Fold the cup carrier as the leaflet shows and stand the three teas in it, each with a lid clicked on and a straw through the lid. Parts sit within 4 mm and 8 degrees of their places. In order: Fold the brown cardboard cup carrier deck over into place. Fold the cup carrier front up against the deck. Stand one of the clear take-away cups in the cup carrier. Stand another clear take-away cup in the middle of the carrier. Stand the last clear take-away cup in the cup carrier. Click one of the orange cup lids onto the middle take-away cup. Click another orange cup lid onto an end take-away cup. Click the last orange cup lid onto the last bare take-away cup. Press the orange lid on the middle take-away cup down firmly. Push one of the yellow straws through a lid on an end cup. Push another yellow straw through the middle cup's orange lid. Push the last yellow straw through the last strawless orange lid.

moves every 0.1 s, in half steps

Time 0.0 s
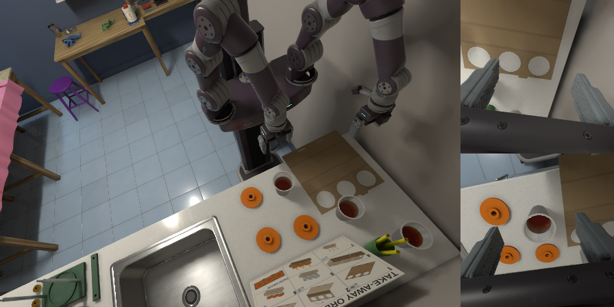C559 R515685361500600499592500540094e482571385 L597687372500600500592500540094e571575406

R499498502 L499498502
L499488502
L499474502
L496466502
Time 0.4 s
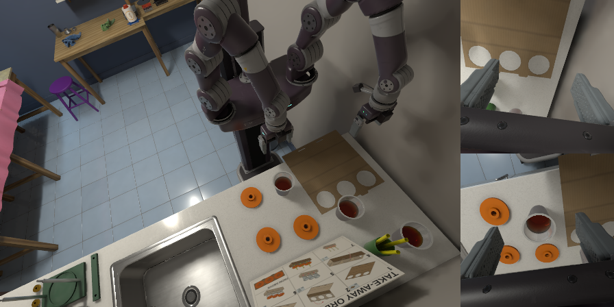C559 R515685361500600500592500540094e482571385 L597684371500600499592500540094e570574408

L496464502
L497472503
L499486502
hold
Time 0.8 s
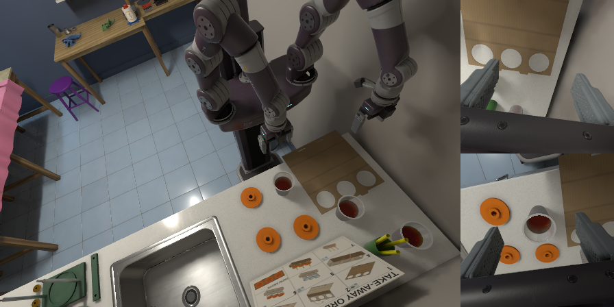C559 R515685362500600500592500540094e482571385 L597680372500600499592500540094e568572411

hold
hold
hold
hold
L495496503
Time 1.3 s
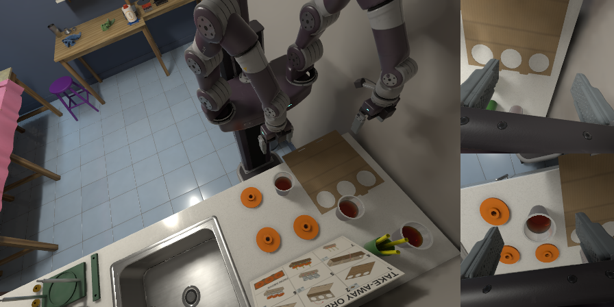C559 R515685361500600500592500540094e482571385 L597680372500600500592500540094e568572410

hold
hold
hold
B499500498
B493502489
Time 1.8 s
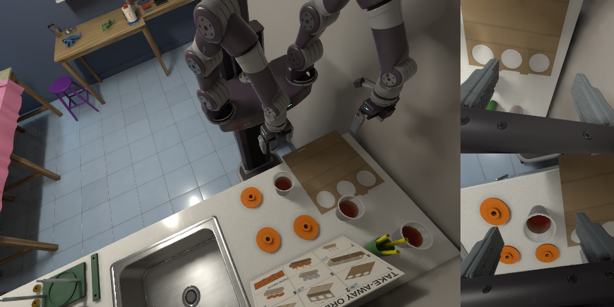C559 R515685361500600500592500540094e482571385 L597679372500600500592500539094e568572411

B485504476
B482506469
B487504477
hold
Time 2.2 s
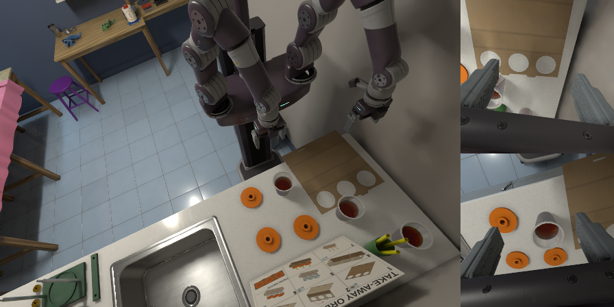C559 R509685368500600499594500533094e478571393 L591679372501600499594500533094e565572412

R501502493 B498500498
B498501498
B498501496
B497501494
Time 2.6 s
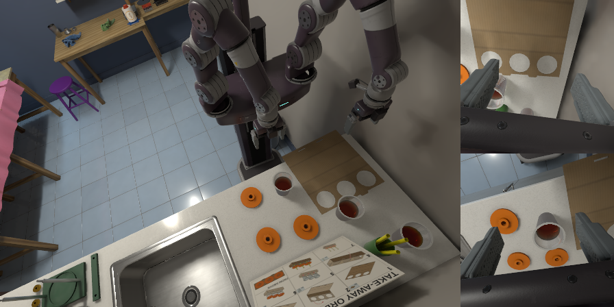C559 R509686367500600500595500532094e478571394 L591680370500600500595500532094e565572412

B495501492
B494501491
B494502490
B493502489
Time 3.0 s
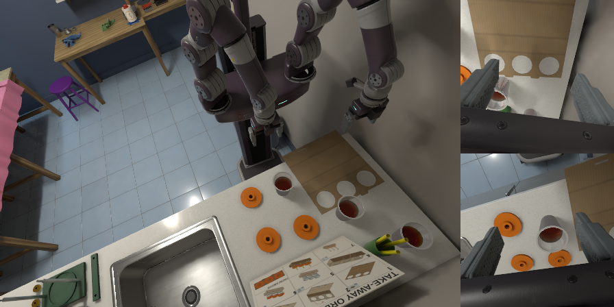C559 R506685370500600499595500530094e476571396 L589679372500600499595500530094e564572413

B493502487
B492502486
B491503485
B491503485
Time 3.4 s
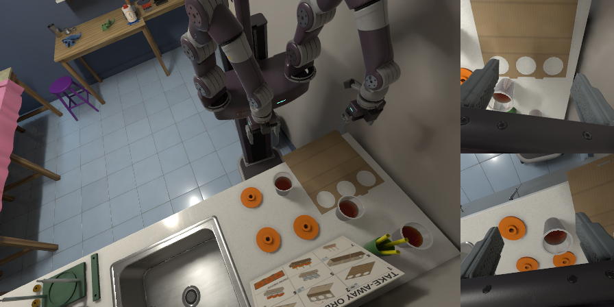C559 R504685373500600500596500526094e475571401 L586680371500600500597500526094e563572414

B490503484
B490503483
B490503483
B490503483
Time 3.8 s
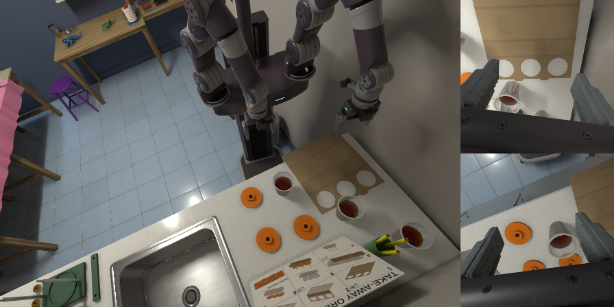C559 R500685378500600500598500521094e472571408 L582679371500600500598500521094e561572415

B489503482
B489503482
B489503482
B489503482
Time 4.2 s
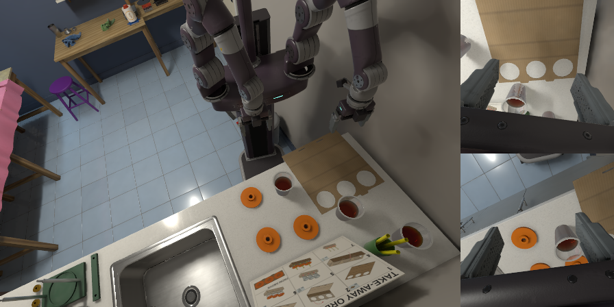C559 R497685382500600500599500517094e471571412 L579679372500600500599500516094e560572417

B489503482
B490503483
B490503484
B491503485
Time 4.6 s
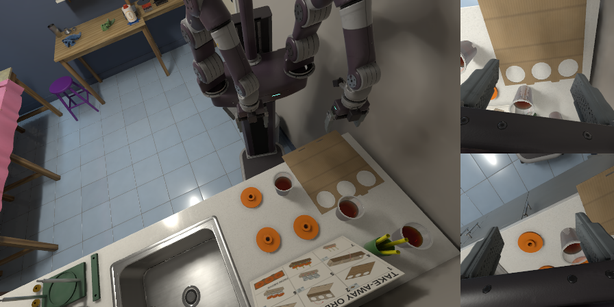C559 R493685387500600500599500511094e469571420 L575679372500600500599500510094e558572418

B492502485
B492502486
B492502488
B493502489
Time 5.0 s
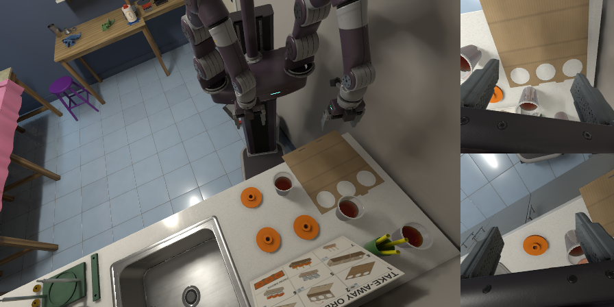C559 R491685390500600500600500508094e468571423 L572679373500600500600500507094e557572419

B494502490
B495502491
B496501493
B496501494
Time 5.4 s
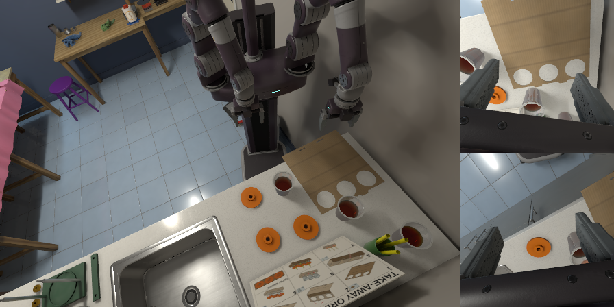C559 R490685393500600499600500505094e468571426 L570679373500600499600500504094e557572420

B497501496
B498501497
hold
hold
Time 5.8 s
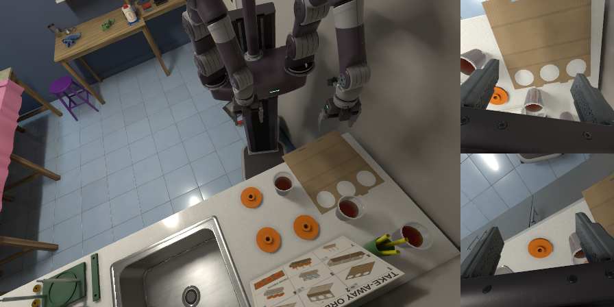C559 R490685394500600499600500504094e468571427 L570679373500600499600500503094e557572420

hold
hold
hold
hold
hold
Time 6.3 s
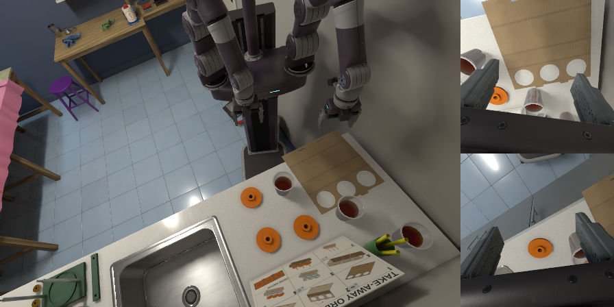C559 R490685394500600500600500504094e468571427 L570679373500600500600500503094e557572420

hold
hold
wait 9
L499484502
L499468502
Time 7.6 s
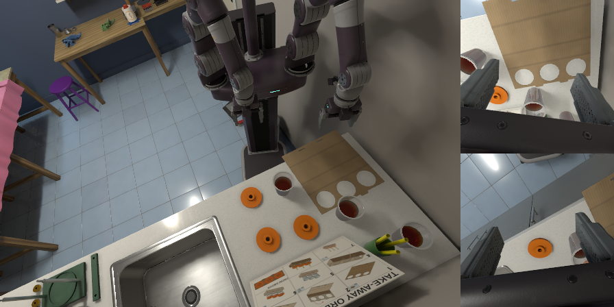C559 R490685393500600500600500504094e468571427 L570678373500600500600500503094e557572421

L497462503
L497464503
L499478502
hold
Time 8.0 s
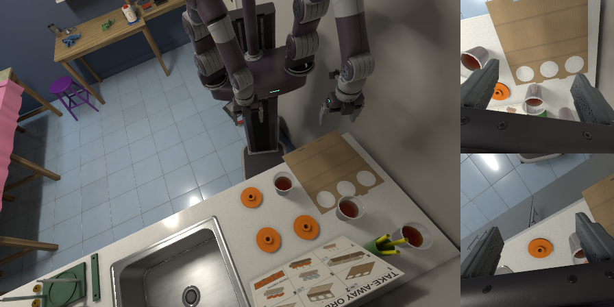C559 R490685394500600500600500504094e468571427 L570672373500600499600500503094e555570425

hold
hold
hold
R499504502 L499502504
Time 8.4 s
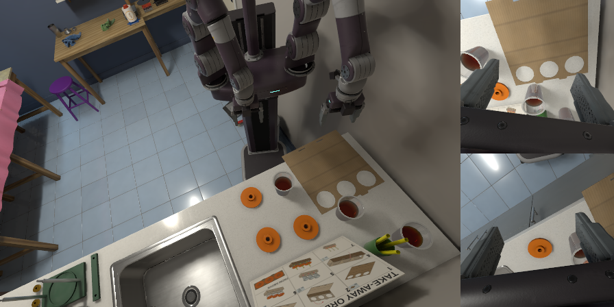C559 R490685393500600500600500504094e468571427 L570672373500600500600500503094e555570425

R499516502e500518500 L499516504e500518500
R499532502e499534502 L499532502e500536500
R497542503e499544502 L499542502e500546500
R499544502e500544500 L499542502e500544500
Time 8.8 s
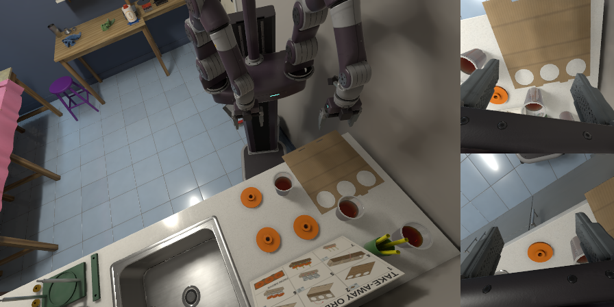C559 R490693394500600500600500504094e468577427 L570679373500600500600500503094e556576425

R499534502e497538503 L499532502e500538503
R500518503e499522504 L499518502e500522503
hold
hold
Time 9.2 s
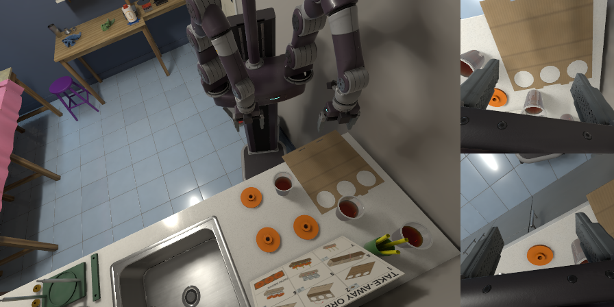C559 R490696394500600499600500504094e468582427 L570683373500600499600500503094e555581425

hold
hold
R507508495491480495491 L517524486500494500491
R515516489482458490500 L536552468500488500500
R523520486477446490491 L552578452500482500491
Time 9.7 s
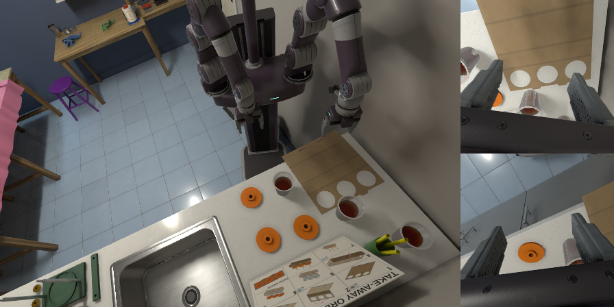C559 R491698393504600494598497519085e468583427 L573688370500600500600500508085e558584419

R526522483474442491500 L560590443500478500491
R526524483470442492491 L565596440498478499491
R523524486468442494500 L564598442498478499491
R523524488467442495491e512518489 L561600445498478499491
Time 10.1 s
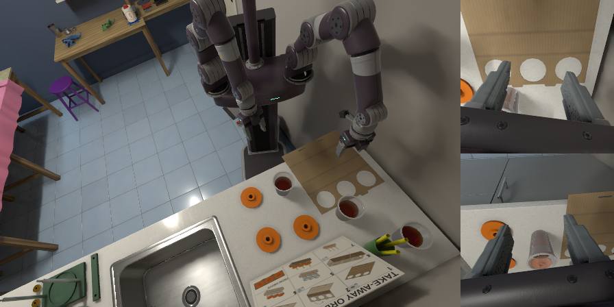C559 R498704388517596476579501562057e471586425 L588710356499600501597501525062e572604397

R520524489464444498500e516524485 L560600446497476497491e530554460
R516526488462444501491 L557604446497476497493e547600437
R519524487462444501500 L552606450498478499500
R519526487462448504492 L540596463498482499500
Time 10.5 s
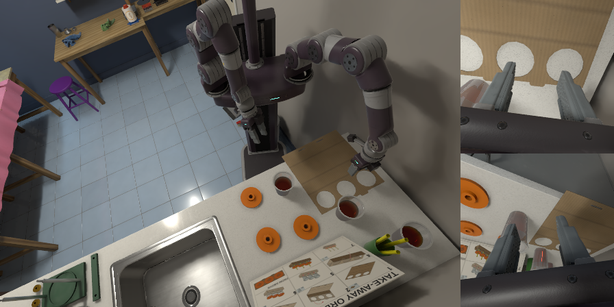C559 R502709386528589463552518583049e474591422 L599729347499600501592500539055e579620388

R518526489458448506500 L525578477497484497500
R515526492457450507500 L511542491
R515526492455452509500
R515528492455452506500 L499498502498500499500
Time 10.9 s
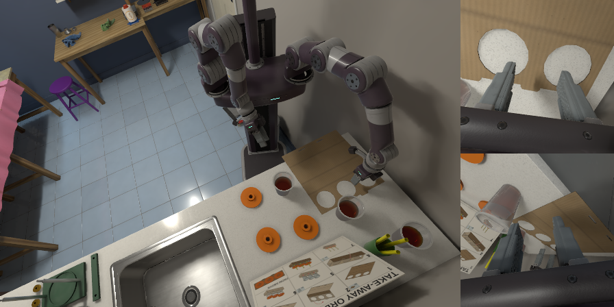C559 R506715383540577450519546587041e481602415 L603740344500600500589500545055e582630385

R517530493453452502500
R517530493456452493500
R517530496455452488500
R513528501454452486500
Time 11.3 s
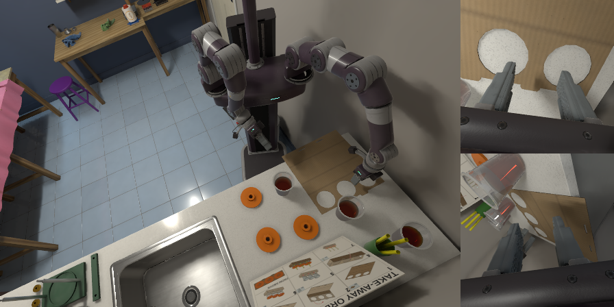C559 R510722381560558445493572569041e480620404 L603740344500600500589500545055e582630385

R510524504451456489500
R507522504448460492500
R507522504447462494500
R505520504449466498500
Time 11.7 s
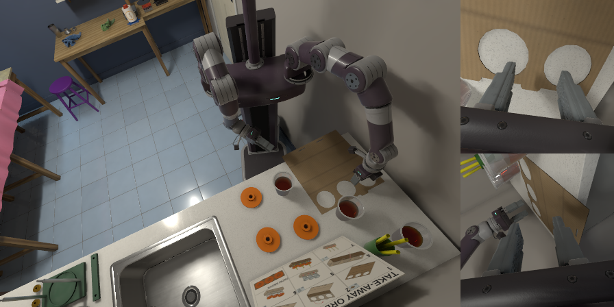C559 R513727381579534450482592534041e471641396 L602740344500600500589500545055e582630385

R502518504453472499500 L499498502
R499510504472484499500
R497504503490494499500
hold
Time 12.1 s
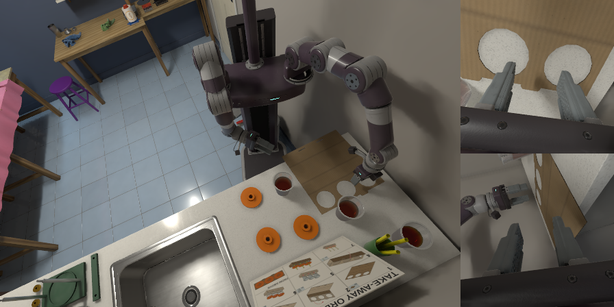C559 R513730382586523454480597511041e465650394 L602740344500600500589500545055e582630385

hold
hold
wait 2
R497498503 L497496500
hold
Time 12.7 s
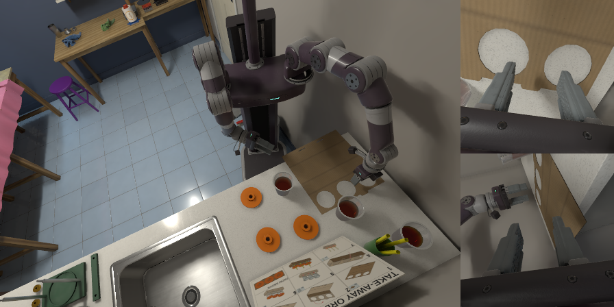C559 R513730382586523454480597511041e465650394 L602740344500600500589500545055e582630385

hold
L499498502
hold
R503510503498500496500 L499504502
R512532508495498490500 L500516503
R519552511493498486500 L500526503
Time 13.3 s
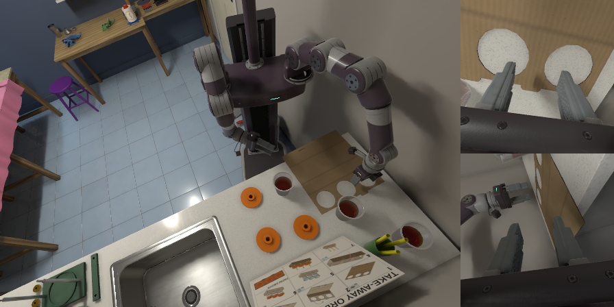C559 R514733382587520454483598509041e466655394 L603742344500600500589500545055e582632384

R522560514490498484500 L499528502
R522562514490500484500 L499526502
R524562515492500485500 L497524503
R527554515492498488500 L497520503
